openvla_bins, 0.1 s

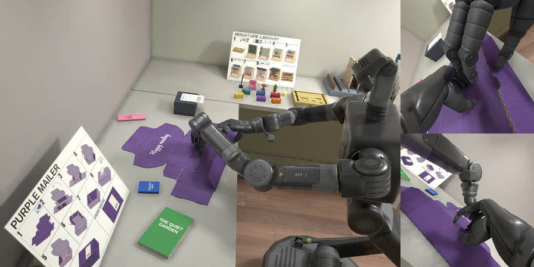R 89 33 1400, -70 64 32, -70 -53 -48, 44, tips 15 17 124, 21 76 125, 4 76 125, -12 76 122, -28 78 109. L 7 68 1448, -9 83 56, -8 55 -83, 43, tips 15 -17 125, 21 -75 125, 4 -75 125, -12 -77 122, -28 -78 110. Base. Camera 1658, 9 -83 -56

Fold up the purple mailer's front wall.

123 132 133 127 132 134 95 128 129 128 128 128 128 128 128 128 128 128 128 128 128 128 128 128 128 128 128 128 106 128 128 128 128 128 128 128 128 128 128 128 128 128 128 128 128 128 128
